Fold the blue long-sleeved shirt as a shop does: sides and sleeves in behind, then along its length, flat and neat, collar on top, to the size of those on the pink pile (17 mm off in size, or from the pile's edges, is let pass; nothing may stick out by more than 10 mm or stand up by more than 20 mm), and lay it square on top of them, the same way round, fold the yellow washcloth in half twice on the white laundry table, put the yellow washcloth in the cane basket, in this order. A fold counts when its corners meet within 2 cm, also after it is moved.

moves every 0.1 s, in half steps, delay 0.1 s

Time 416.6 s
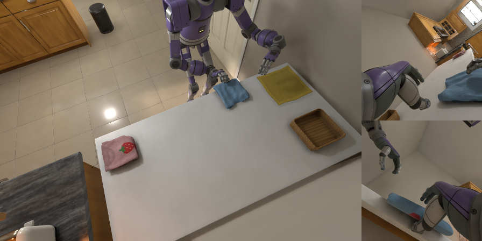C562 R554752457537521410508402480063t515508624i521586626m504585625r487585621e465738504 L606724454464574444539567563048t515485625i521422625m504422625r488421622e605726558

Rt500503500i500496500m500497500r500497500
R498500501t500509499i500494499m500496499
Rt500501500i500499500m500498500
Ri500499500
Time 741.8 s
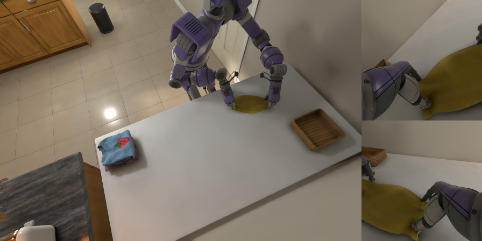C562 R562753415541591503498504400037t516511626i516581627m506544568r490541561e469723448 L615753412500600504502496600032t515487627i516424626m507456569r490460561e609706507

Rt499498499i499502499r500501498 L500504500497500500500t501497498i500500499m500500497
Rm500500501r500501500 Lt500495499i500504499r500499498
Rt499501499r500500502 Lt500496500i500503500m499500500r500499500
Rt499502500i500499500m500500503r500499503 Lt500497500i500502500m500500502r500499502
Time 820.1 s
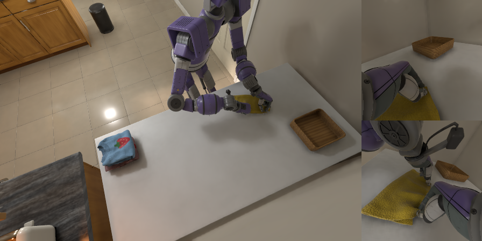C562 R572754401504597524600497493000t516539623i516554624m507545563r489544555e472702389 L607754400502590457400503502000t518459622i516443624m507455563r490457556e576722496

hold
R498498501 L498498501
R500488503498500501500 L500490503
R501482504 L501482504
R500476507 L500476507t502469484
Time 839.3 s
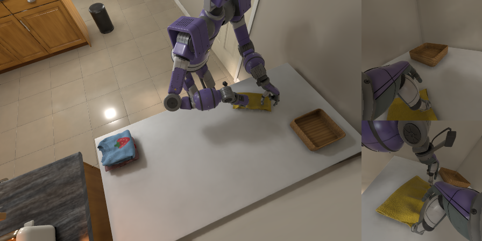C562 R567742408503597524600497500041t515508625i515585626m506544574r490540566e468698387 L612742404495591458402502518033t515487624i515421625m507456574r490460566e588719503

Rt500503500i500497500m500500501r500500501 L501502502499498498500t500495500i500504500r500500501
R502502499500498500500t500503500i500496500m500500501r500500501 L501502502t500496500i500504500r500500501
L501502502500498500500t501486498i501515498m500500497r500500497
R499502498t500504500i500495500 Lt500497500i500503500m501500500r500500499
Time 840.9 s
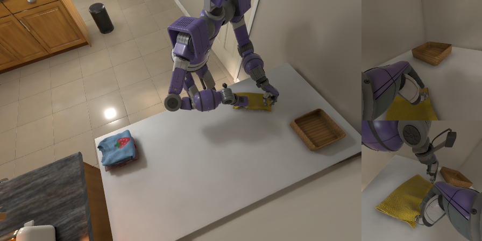C562 R567745408502597524600497501010t515528625i515562626m506544575r490540566e468699387 L613745405497590457401503512000t516464623i517443624m506457573r490460565e587720503

R500506500t500505500i501494500 L500508500500498500500i499498502r500500501
R500506500t500505500 L501506502t500498501i500502501
R500506500t500505500i501495500 L501506502500498500500t501494498i501507498m500500499
R500506500t500505500i501493500 L503506500t502482494i503518493m500500497r500500497
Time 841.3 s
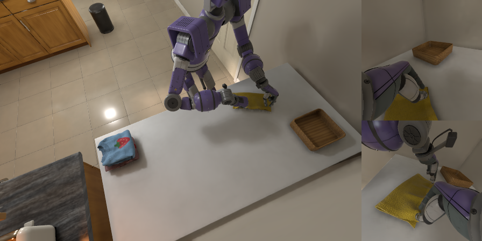C562 R567747408502597524600497501002t515533625i516557626m506544575r490540566e468699387 L613747405498590457401503511000t515464624i516444626m506457574r490460566e587720503

R500508500500498500500t500506500 L502506499500498500500t500497500i501504500m500499500r500500501
R500508500t500506499 L500508500m500500501r500500501
R500510500t500506500 L500510500t499500501i500500501
R500512500t500505500i500499500 L500512500t500497501i500502500
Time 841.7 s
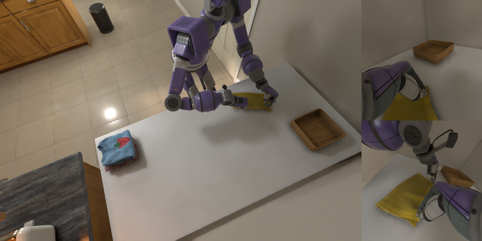C562 R567748408502597524600497502000t515539625i517552626m506544575r490540566e468699388 L613749405498590457401503510000t515461624i517447626m506457574r490460566e586720503

R500514500t500508497i501491497m500500499r500500499 L500514500t500496500
R500516500t502521491i504477490m500500497r500500497 L500516500t501489496i502511496m500500499r500500499
R500514500t504533482i507465480 L502516499t503475489i505526488m500500497r500500497
R500508500t505536480i508463477m500500497r500500497 Lt505465480i508537478
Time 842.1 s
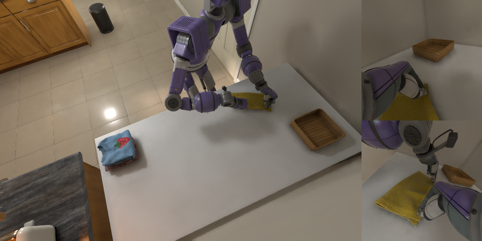C562 R567752408502597524600497502000t513542624i517549625m506544572r490540564e468700389 L614752405498590457401503511000t514458624i517449625m506457572r490460564e585721503

Rm500500497r500500497 Lt505465480i507536478m500500497r500500497
Rm500500497r500500497 Lm500500497r500500497
Rm500500497r500500497 Lm500500497
Rt509535481i507466477m500500497r500500497 Lm500500497r500500497
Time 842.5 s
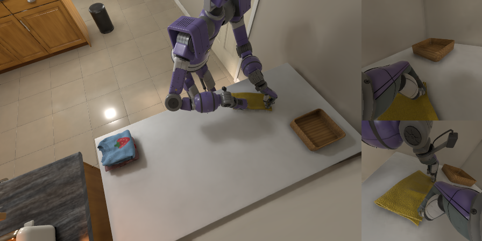C562 R567752408502597524600497502000t510543623i518548624m506544568r490540560e468700389 L614752405498590457401503510000t511456623i517451625m506456569r490460561e585721503

Rm500500497 L500502500m500500497r500499497
R500502500m500500497r500501497 Li507535478m500500497
R500504500t510524487i504482487m500500497 L500502500m500500497r500499497
R498504501t510522488i504484488m500500497 L500504500m500500497
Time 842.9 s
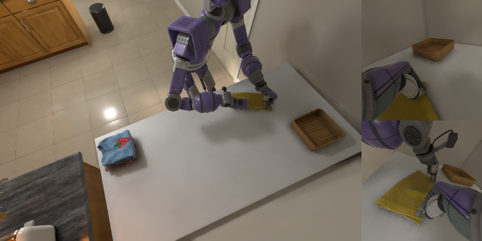C562 R567752408502597524600497502000t509555618i520532617m506545566r490541557e468701389 L614752405498590457401503510000t510456623i517451625m506456565r490459558e585721503

R500504503m500500497r500501499 Lm500499498r500499498
R501504502i504482486r500502499 L499504498
R501504502 Lm500499499r500499499
R500504500
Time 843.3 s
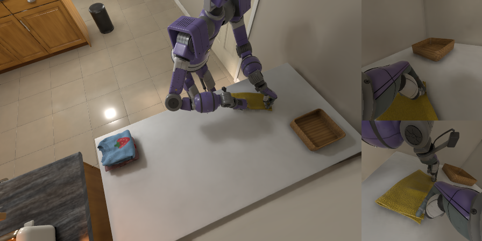C562 R567753408502597524600497502000t508555618i520532617m506546565r490543556e468701389 L613753405498590457401503510000t509446618i520466618m506455563r490457556e585721503

R500504500 L502502499t510474486i505522484
R498504501 Lt510478489i504517487
R494506502 L502502499
R492506503 L499502498t510478488
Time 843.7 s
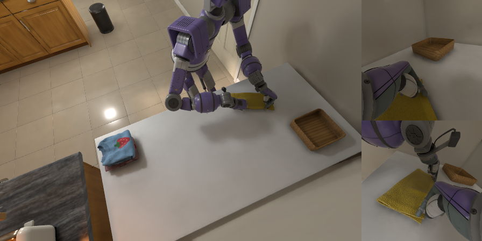C562 R567754409502597524600497502000t508556618i520532617m506546565r490543556e468701389 L614753405498590457401503510000t508445618i520467618m506454563r490457556e585721503

R492506503 L499502498i504517487
R491504502 L499504498
R491504502
R491504502
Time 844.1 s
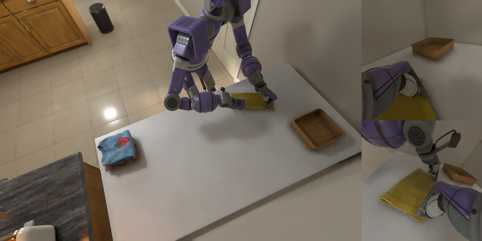C562 R565754409503597524600497502000t508557617i520532617m506547565r490543556e466700390 L613754405498590457401503510000t508444618i520467618m506454563r490457556e585721503

R491504502
R491504502
R491504502 L502502499
R491506502
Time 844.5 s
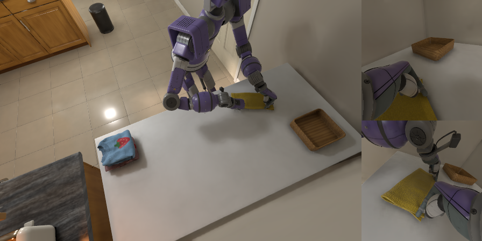C562 R564754409503597524600497502000t508557617i520532617m506547565r490543556e465700390 L613754405498590457401503510000t508444618i520467618m506454563r490457556e585721503

R491504502
R491504502t510519490i504484488
R491506502 L502504499
R491506502
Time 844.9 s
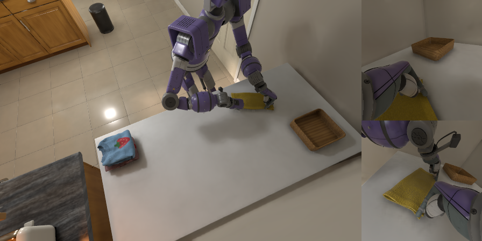C562 R563754410503597524600497502000t508558616i520531617m506547564r490543556e464699390 L613754404498590457401503511000t508444618i520467618m506454563r490457556e585721503

R490504503 L500502500
R490504503
R491506502
hold
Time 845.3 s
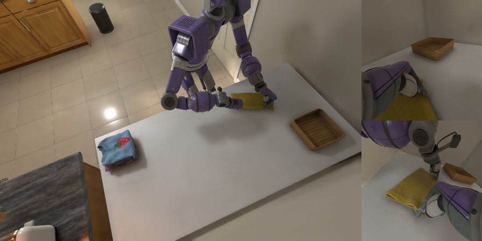C562 R561755410503597524600496502000t509559616i521530616m506547564r490543556e463698390 L613754404498590457401503510000t508444618i520467618m506454563r490457556e585721503

L502504499
Rt510517491
R496506501m500498499
hold
Rt509516491i502489491
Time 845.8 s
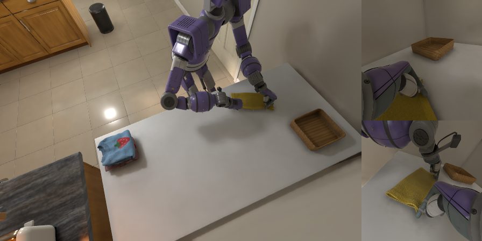C562 R561755410503597524600497502000t510561615i521527614m506548565r490543556e462698390 L613754404498590457401503510000t508444618i520467618m506454563r490457556e585721503

Rm501498500
hold
Rt508514492
Rm500498500
hold
R498500501 L503502500
R500494503 L501496502
R501488502 L500490500
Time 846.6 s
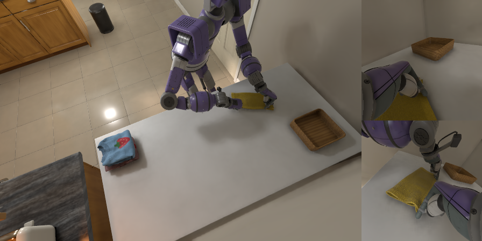C562 R561754410502597524600497502000t511561615i521526613m506549565r490543556e462698390 L613753405498590457401503510000t508444618i520467617m506454563r490457556e585721503

R503484500 L500486500
R502484499t506511495i501494496m500499499r500501499 L500486500t510482491i503513491m500501498r500499499
R502484499t507512493i502493494m500498499 L500486500t510480489i503514489m500501499
R503486498t506513492i502493494m500498500 L499488498t510481490i503514490r500499500
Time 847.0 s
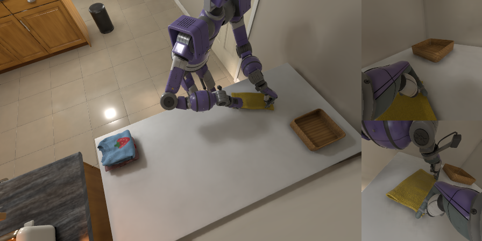C562 R561751410502597524600497502000t511560616i521528615m506549565r490544555e462697389 L613750405498590457401503510000t508445618i520466618m506454563r490456555e585721502

R502486496t504504498i500502501m501497502r500498503 L500488497t509491496i501504497m500502503r500502503
R501486494t502493504i497518510m501497504r500497507 L500488497t508507503i498488505m500503507r500501505
R501486494t500477507i496528511m500496507r500497510 L500488497t505522505i496475507m500502510r500502507
R501486494t504478507i497526510m500497506r500498508 L500488497t505517505i497480506m500501506
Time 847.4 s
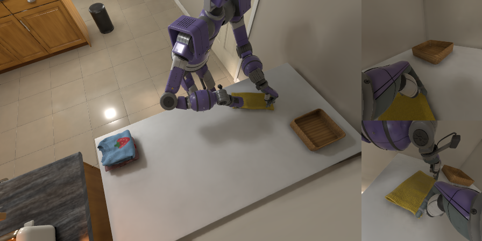C562 R561748409502597524600497502000t509551620i519540620m506546570r490541563e462696388 L613747404498590457401503510000t508451620i519459620m506456570r490458561e585720502

R501488494t504477505i497527507 L499488496t505519505i497477506r500501505
R502488493t503486503i499519505m500498503 L499488496t506512504i499484505m500500503r500501504
R501488492t504483502i499519503 L500488497t504512502i499487502m500500502
R501488492501502502500t502493501i499506501 L500490497501500502500t501504500i499496500m500500502
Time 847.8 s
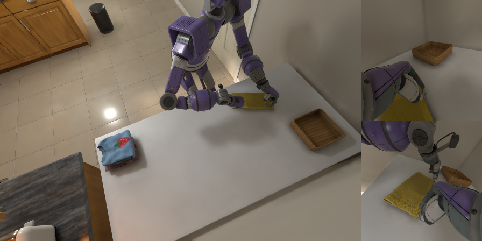C562 R562745408502597524600497502005t512533623i517562626m506544574r490540566e462695386 L613745403498590457401503510005t514467624i517439626m506456573r490459565e586720500

R502488493t502491501i498508500 L500490497t501508500i499492500m500500501
R502488493t502496501i500503500 L500490497503500500500t501501500i499498500
R501490492500502503500t501493501i499507500 L500488497504500502500t500506500i499493500
R503490490t501498500i499502500 L499488496504500502500t500503500i499497500
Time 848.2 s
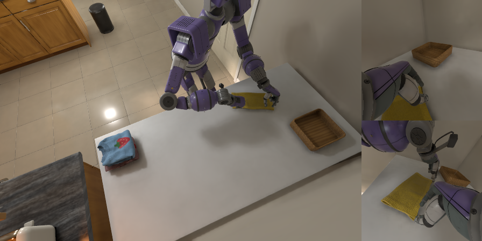C562 R562742406501597524600499500018t514524624i516570626m506543574r490540566e463694385 L613742402497591459401501511015t514474624i515432626m506456574r490460566e586719498

R503490490t501494500i499506500 L499490496t500508500i499492500
R503490490501502502500t500498500i499502500 L500490497503500500500t501502500i500498500
R503490490t500493500i499507500 L500490497504500502500t501506500i500494500
R503490490500502503500t500498500i499502500 L500490497t500502500i500498500e510492490
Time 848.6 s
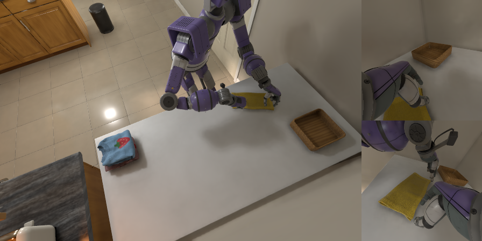C562 R563740404500597525600500500023t515520624i515574626m506543574r490540566e464693384 L613740402496592461401500511022t515478624i515427626m506456574r490460566e587718496

R503490488t500493500i499507500 L500490497503500500500t500507500i500493500
R503492490500502500500i500505500 L500492497503500500500t500507500i500494500
hold
hold
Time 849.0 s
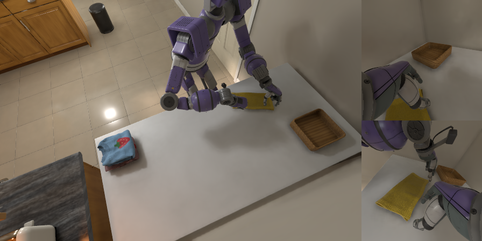C562 R563739402500597525600501498033t514514624i515580626m506543574r490540566e464692384 L613739401496593463401500511033t515486624i515420626m506456574r490460566e588717494

R500500500i500500499
hold
B499501498
B496505491
B491511479
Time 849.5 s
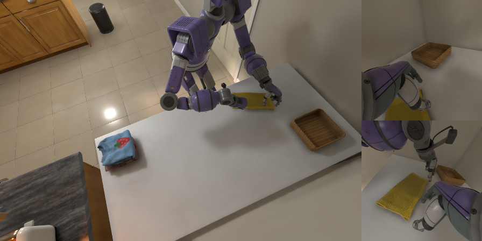C562 R561739402500597525600500496034t514513624i515580625m506543574r490540566e463692385 L612739401495593463401500512034t515487624i515420626m506456574r490460566e588717495

B484518465
B479525454
B476530445
B474533439
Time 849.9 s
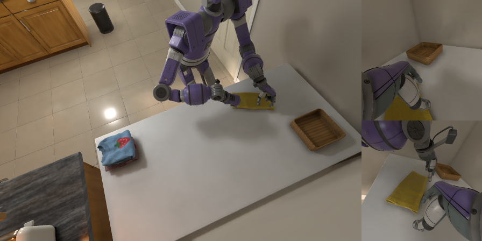C562 R549739412504597525598500482034t514513624i515580625m506543574r490540566e451692406 L598739402490593464404500527034t515487624i515420626m506456574r490460566e589717498

B472535434
B473534435
B474533437
B476530443
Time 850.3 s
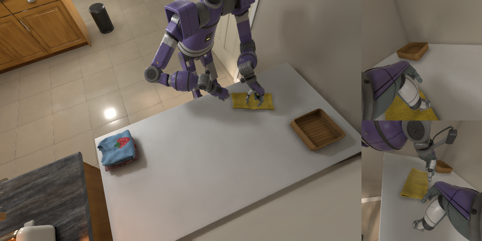C562 R536739424508597523594500465034t514513624i515580625m506543574r490540566e437692439 L583739406484593466410500543034t515487624i515420626m506456574r490460566e591717502

L502500499 B480525453
B484519464
B489513475
B495506489
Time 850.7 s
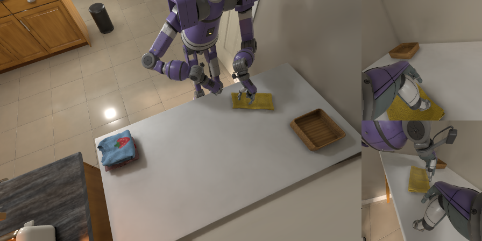C562 R530739433511597522589500454034t514513624i515580625m506543574r490540566e433692460 L574738410480593468416500554034t515487624i515420626m506456574r490460566e593717505

hold
hold
hold
hold
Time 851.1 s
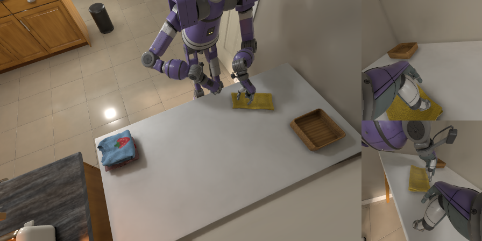C562 R529739433511597522589500454034t514513624i515580625m506543574r490540566e433692461 L574739410480593468416500554034t515487624i515420626m506456574r490460566e593717505

hold
hold
hold
Rt503501500i500502500
Rt525513500i501516499m500500511r500500504
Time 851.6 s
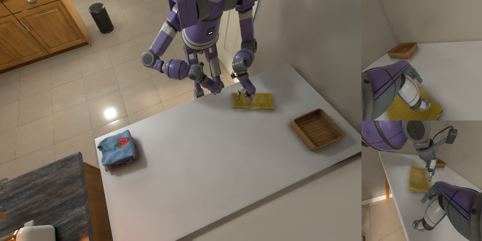C562 R529739433511597522589500454034t515513624i515581625m506543574r490540566e433692461 L574739410480593468416500554034t515487624i515420626m506456574r490460566e593717505

Rt548536489i504535492m498521540r499504526
Rt551557472i507550480m497570548r496539552
Rt527569457i508543478m499603519r493591537
Rt495560458i508528480m500585491r494596507
